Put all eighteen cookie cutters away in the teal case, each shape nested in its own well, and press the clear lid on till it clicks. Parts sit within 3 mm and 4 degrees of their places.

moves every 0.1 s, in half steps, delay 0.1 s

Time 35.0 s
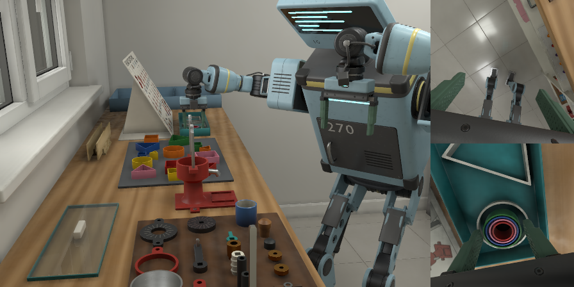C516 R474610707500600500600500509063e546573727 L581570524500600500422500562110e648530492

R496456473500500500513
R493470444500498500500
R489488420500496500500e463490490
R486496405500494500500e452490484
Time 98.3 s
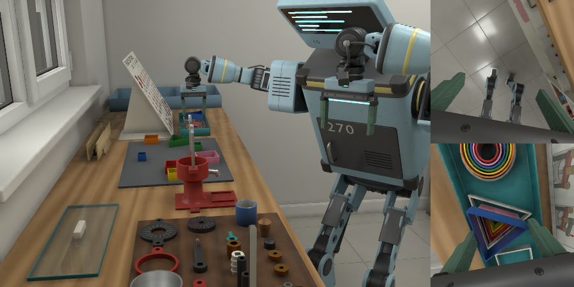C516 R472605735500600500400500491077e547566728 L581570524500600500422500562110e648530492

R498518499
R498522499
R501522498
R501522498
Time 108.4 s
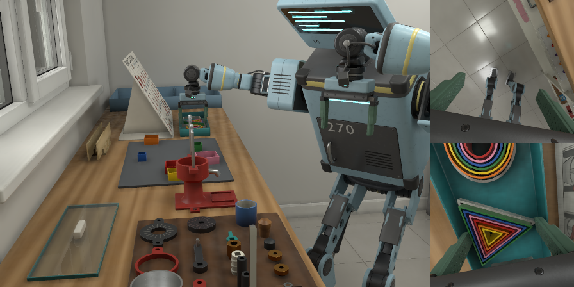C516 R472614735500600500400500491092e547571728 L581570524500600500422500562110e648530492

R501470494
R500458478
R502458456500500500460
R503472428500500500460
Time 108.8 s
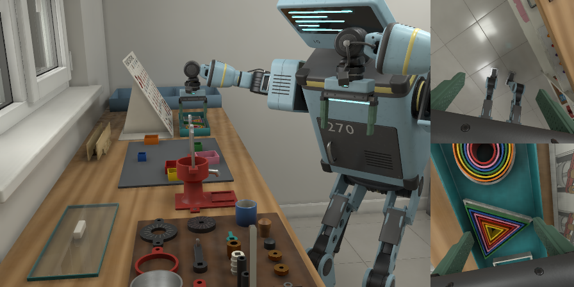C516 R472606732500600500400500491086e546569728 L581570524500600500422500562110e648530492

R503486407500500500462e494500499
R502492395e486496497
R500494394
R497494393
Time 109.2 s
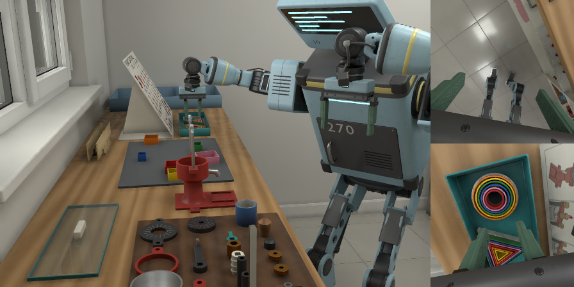C516 R472603712500600500400500491040e544569727 L581570524500600500422500562110e648530492

R495494392498502499500
R490496392
R485498393
R481500393
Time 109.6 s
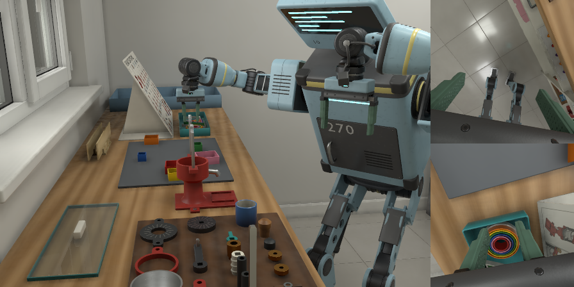C516 R471602689500600500400500492040e533569723 L581570524500600500422500562110e648530492

R478500394
R472500398
R466502399
R461502401
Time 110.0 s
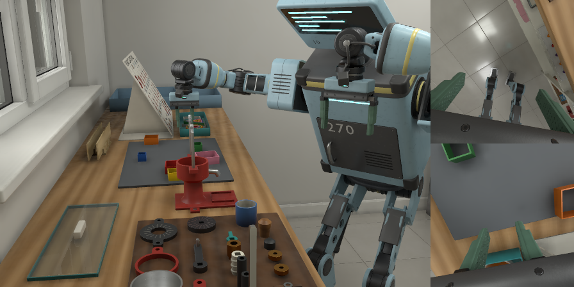C516 R464602663500600500400500492040e517566715 L581570524500600500422500562110e648530492

R455502403
R452502406
R447500406
R445500406
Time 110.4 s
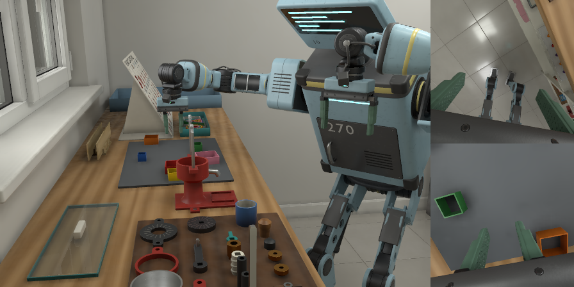C516 R453603642500600500400500492040e502562700 L581570524500600500422500562110e648530492

R441502409
R439502413
R437502416
R441502422
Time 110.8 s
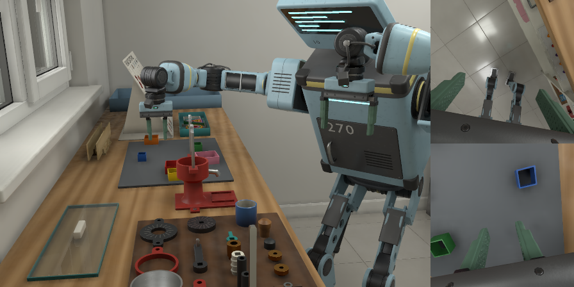C516 R440603623500600500400500492040e490556680 L581570524500600500422500562110e648530492

R451504437499502502500
R469510459e483500451
R483514480e490506475
R492508494e496504491
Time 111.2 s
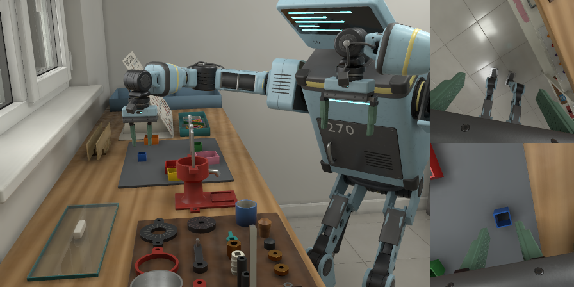C516 R433605613500600500400500493040e486555668 L581570524500600500422500562110e648530492

hold
hold
hold
R502510501
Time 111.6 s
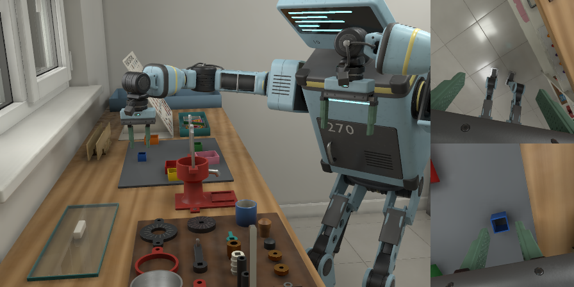C516 R432605613500600500400500493040e486555668 L581570524500600500422500562110e648530492

R504520500
R504526500501498498500
R502526501
R502524501
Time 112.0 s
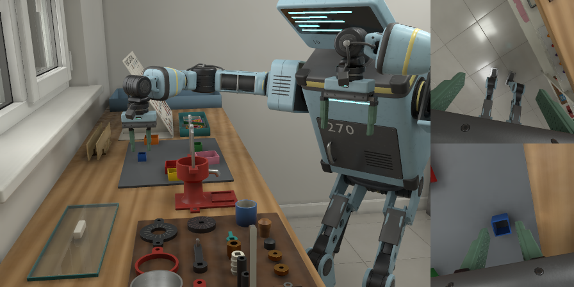C516 R433610613500600500400500492040e486556668 L581570524500600500422500562110e648530492

R502518501
R500510500
hold
hold
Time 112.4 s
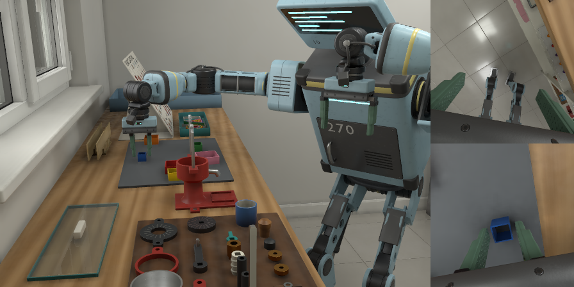C516 R433613613500600500400500492040e486557669 L581570524500600500422500562110e648530492

hold
R500500500500500500483
hold
hold
hold
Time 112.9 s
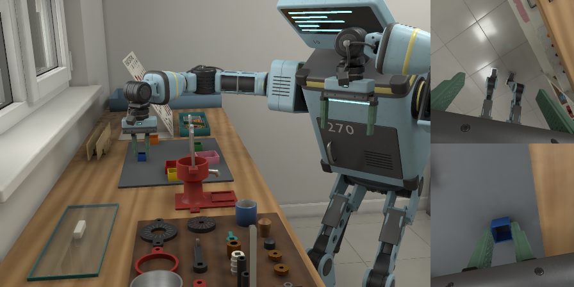C516 R433613613500600500400500492027e486557669 L581570524500600500422500562110e648530492

R500494500
R500480500500500500495
R502460505
R506440514
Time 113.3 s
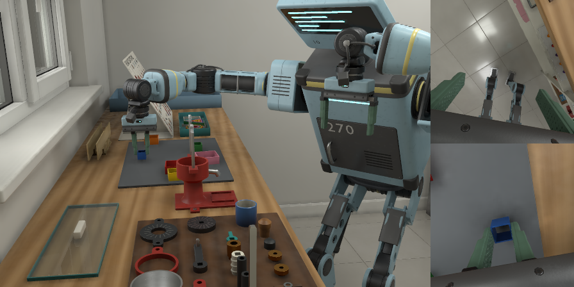C516 R433608613500600500400500492027e486556669 L581570524500600500422500562110e648530492

R516440540
R526454567
R533470589
R538476601500500500500
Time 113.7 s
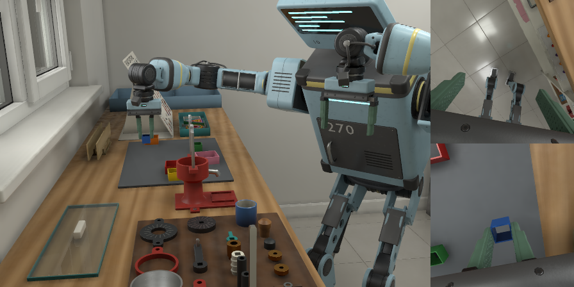C516 R438598626500600500400500492027e490555682 L581570524500600500422500562110e648530492

R540476602
R537476602
R537476602
R536476604
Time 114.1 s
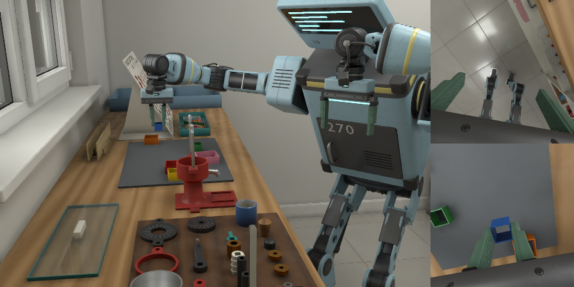C516 R447593648500600499400500492027e501561698 L581570524500600500422500562110e648530492

R533476602
R531478601e547518549
R529480601e552498552
R530482603e561484552 Le500502500
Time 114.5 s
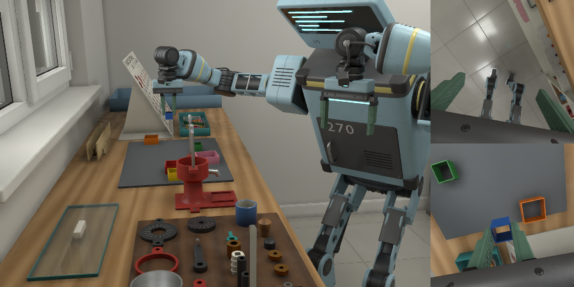C516 R454588670500600499400500492027e512565710 L581570524500600500422500562110e648530492

R529490605e563490548
R525502605e560500540
R522514606e556508535
R521520608e554512530
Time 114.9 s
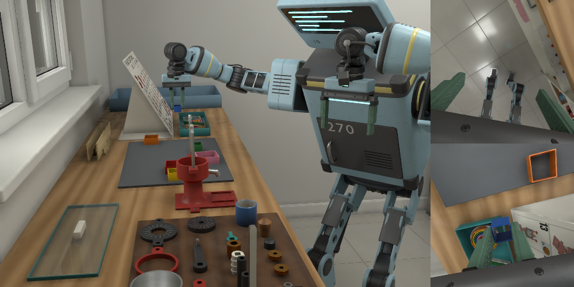C516 R460588693500600499400500492027e525565719 L581570524500600500422500562110e648530492

R519520607e550510526
R519522607e545502521
R517522608
R514520608
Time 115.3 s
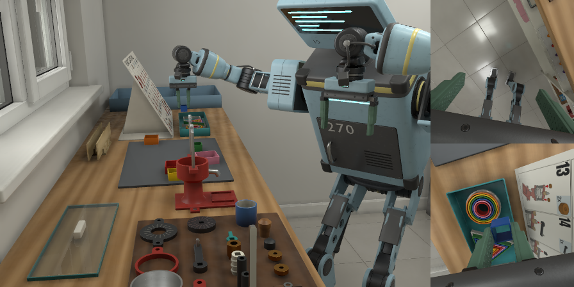C516 R465593720500600499400500492027e535566724 L581570524500600500422500562110e648530492

R512520607
R510520607
R510522608502498501500
R510522608
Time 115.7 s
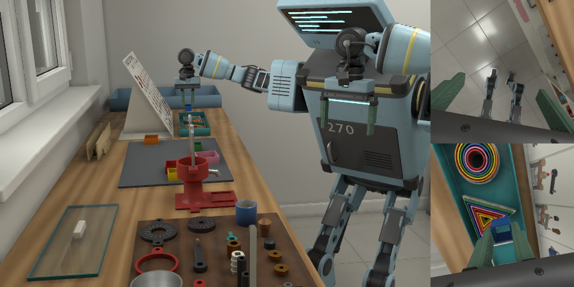C516 R467597741500600499400500491027e538565725 L581570524500600500422500562110e648530492

R507522605
R505524595
R504526576
R501528546
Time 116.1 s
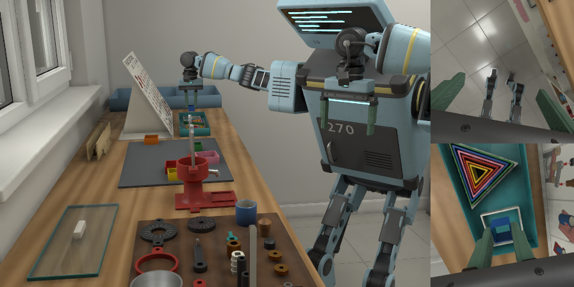C516 R469602761500600499400500491027e534563724 L581570524500600500422500562110e648530492

R499522520
R497510505
hold
hold
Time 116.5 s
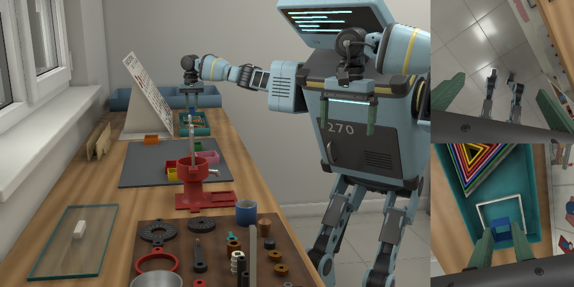C516 R469605764500600500400500491027e533563724 L581570524500600500422500562110e648530492

R498508499
R498518499
R500526500
R500528500
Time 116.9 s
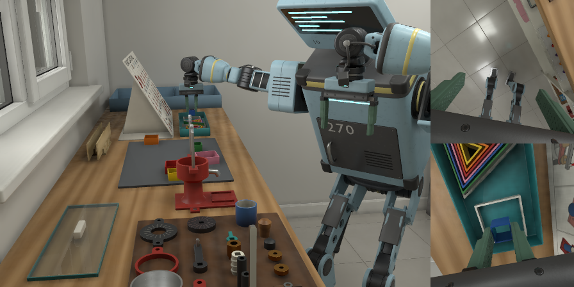C516 R469608764500600500400500491027e533565724 L581570524500600500422500562110e648530492

R500524500
R498518499
R500514500
R500512500
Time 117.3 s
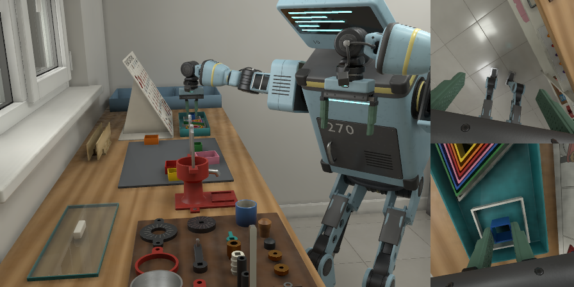C516 R469613764500600500400500491027e534567724 L581570524500600500422500562110e648530492

R500508500
hold
hold
R500500500
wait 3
R500500500500500500510
R500502500500500500508
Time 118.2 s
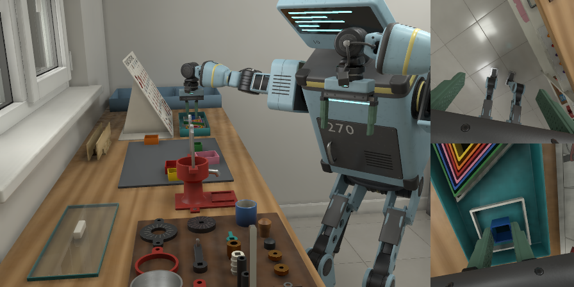C516 R469614764500600500400500491028e534568724 L581570524500600500422500562110e648530492

hold
hold
R500496500
R500486500
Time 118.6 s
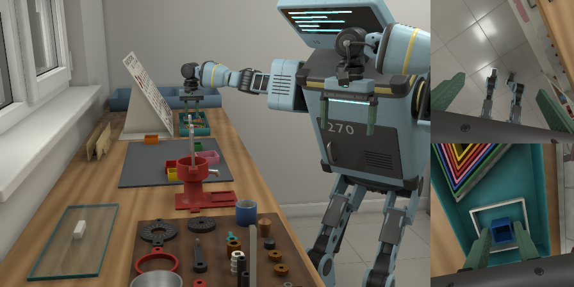C516 R469613764500600500400500491035e534568724 L581570524500600500422500562110e648530492

R500472496
R500458487
R502456470500500500513
R504472444
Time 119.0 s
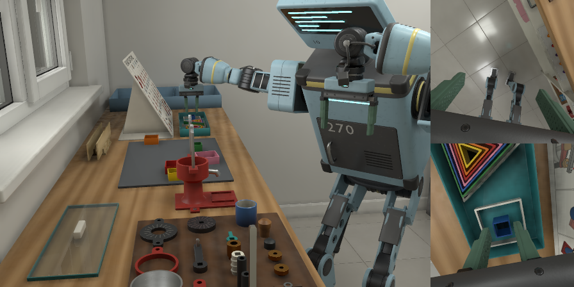C516 R469606760500600500400500491040e535565724 L581570524500600500422500562110e648530492

R509490421
R510498406
R510500397
R509498395e524512506
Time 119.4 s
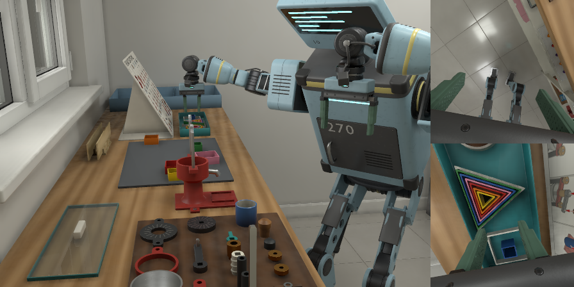C516 R471604738500600501400500491048e543570727 L581570524500600500422500562110e648530492

R508500396e521492506
R508500396498498499500e512492504
R508500396e498504499
R509500395
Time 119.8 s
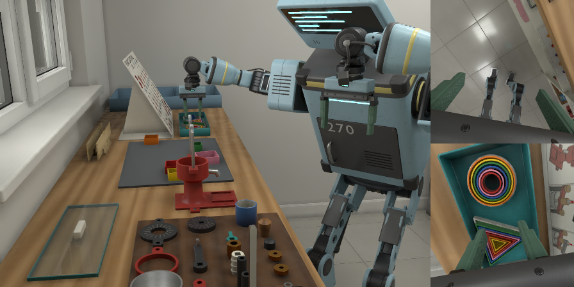C516 R473604716500600501400500490048e546570727 L581570524500600500422500562110e648530492

R507500395
R507500395
R508500396
R508500396
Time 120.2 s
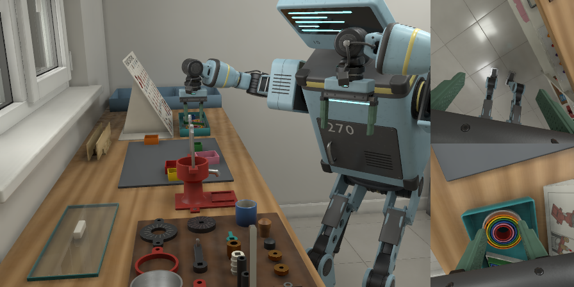C516 R474604696500600500400500490048e541571726 L581570524500600500422500562110e648530492

R508500396498498499500
R508498396
R508498396
R508500396
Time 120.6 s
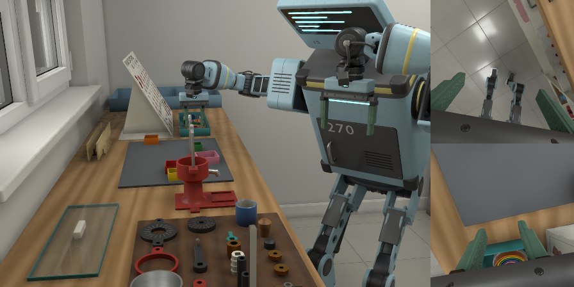C516 R476603673500600500401500489048e531571722 L581570524500600500422500562110e648530492

R508500396e438480468
R507498398
R508500401
R509500408498498499500
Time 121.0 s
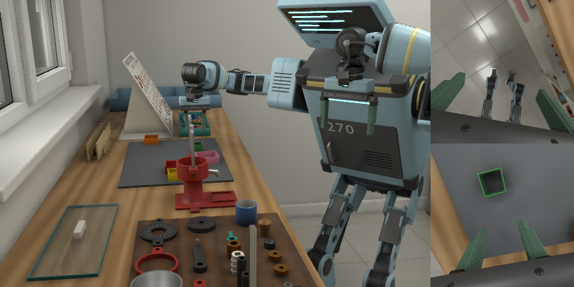C516 R478603651500600500401500489048e517567714 L581570524500600500422500562110e648530492

R507502425
R504510453
R501512476
hold
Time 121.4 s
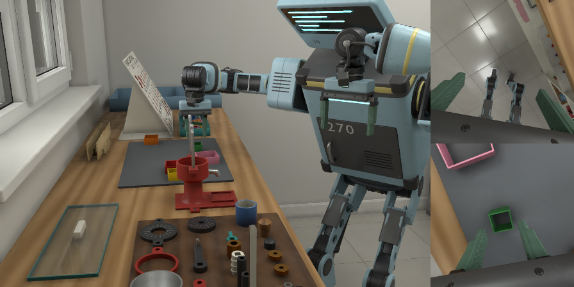C516 R479605639500600500401500489048e510564708 L581570524500600500422500562110e648530492

hold
R500500500
hold
R500504500
R500512500
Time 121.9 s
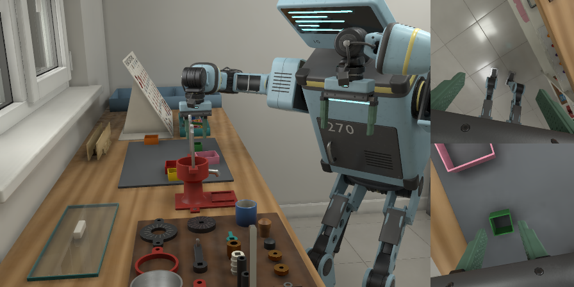C516 R479605639500600500401500489048e509564708 L581570524500600500422500562110e648530492

R500520500
R500524500
R500526500
R500522500
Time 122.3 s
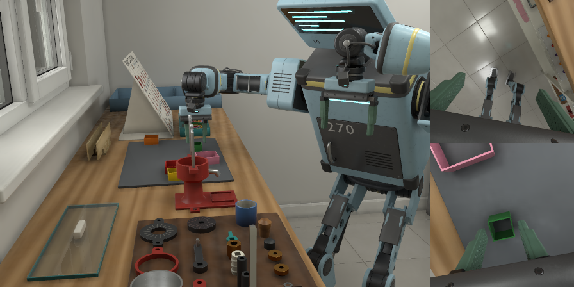C516 R478611639500600500401500488048e510565709 L581570524500600500422500562110e648530492

R500516500
R500508500
hold
hold
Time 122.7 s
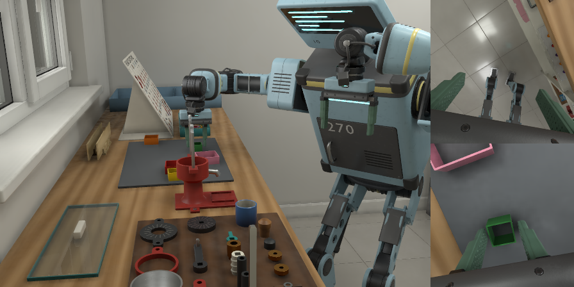C516 R478613639500600500401500488048e510565709 L581570524500600500422500562110e648530492

R500500500500500500484
hold
hold
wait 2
R500490500500500500495
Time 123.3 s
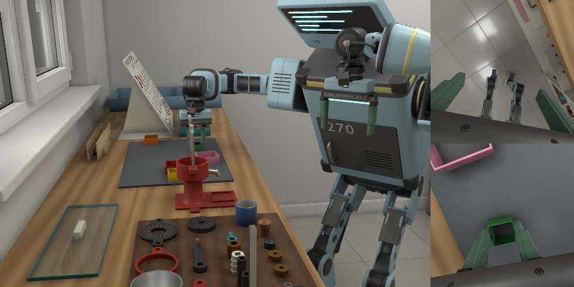C516 R478613639500600500401500488036e510565709 L581570524500600500422500562110e648530492

R501476503
R499456506
R500442513
R498452535
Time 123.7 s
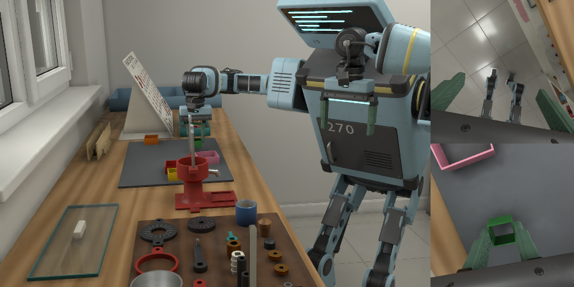C516 R478604640500600499401500488036e510565709 L581570524500600500422500562110e648530492

R495476558502500501500
R494492582
R492498599e563518544
R491500605e569502545
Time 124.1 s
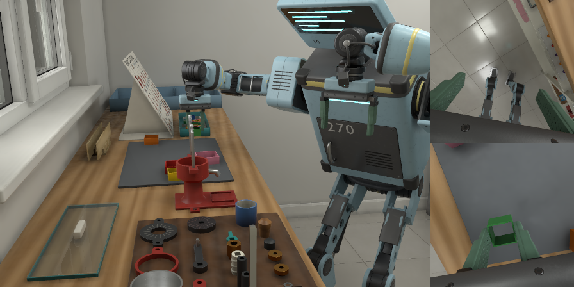C516 R477601657500600500401500488036e521569716 L581570524500600500422500562110e648530492

R491500605e566494538
R490500607500502500500
R492500608
R493500606
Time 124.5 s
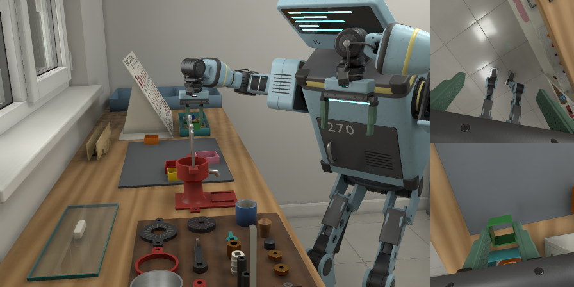C516 R475601678500600499401500489036e534570724 L581570524500600500422500562110e648530492

R491500605
R490500607502502501500
R491500605e529490510
R491500605
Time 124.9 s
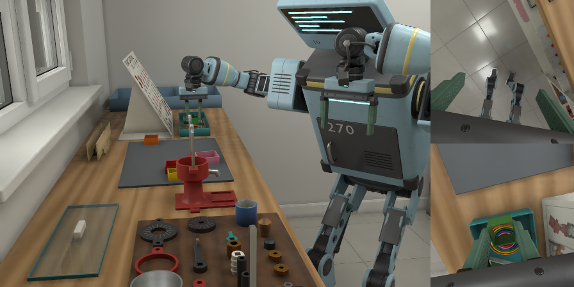C516 R474601704500600499401500490036e543570727 L581570524500600500422500562110e648530492

R491500605
R491500605
R491500605
R490500607502502501500
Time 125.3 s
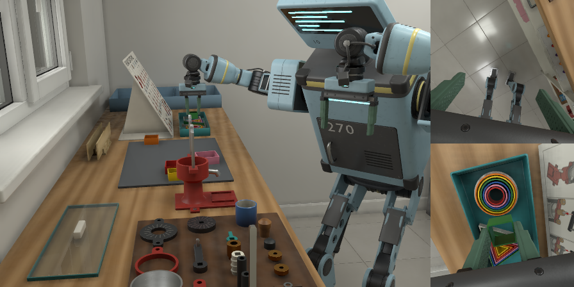C516 R472600724500600499401500490036e545568727 L581570524500600500422500562110e648530492

R488500606
R489500605
R489502605
R489504596
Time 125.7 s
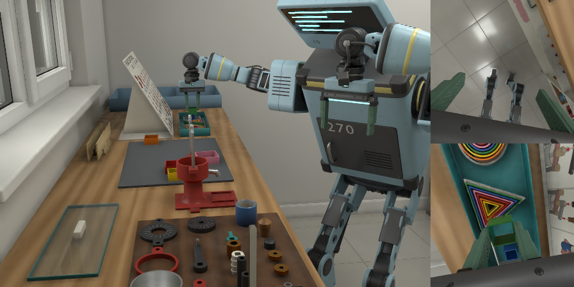C516 R470601751500600499400500491036e541564726 L581570524500600500422500562110e648530492

R489508582
R490516554
R493522526
R495516509
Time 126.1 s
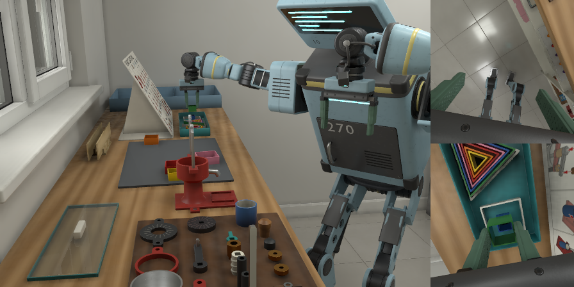C516 R469603763500600500400500491036e534562724 L581570524500600500422500562110e648530492

hold
hold
hold
hold
R500510500
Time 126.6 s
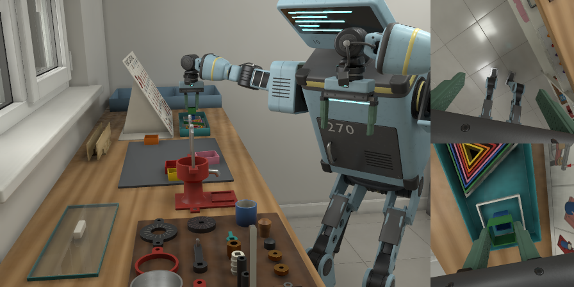C516 R469604764500600500400500491036e534562724 L581570524500600500422500562110e648530492

R500518500
R498522499
R499522497
R500522500
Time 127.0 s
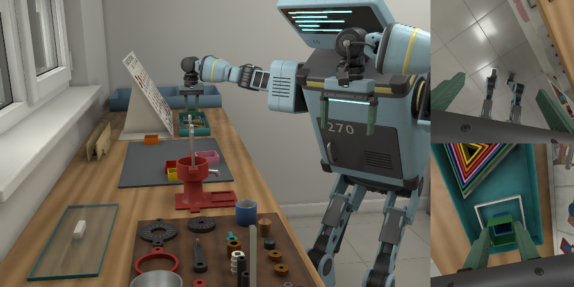C516 R469608764500600500400500491036e534565724 L581570524500600500422500562110e648530492

R500522500
R500520500
R500516500
R500510500
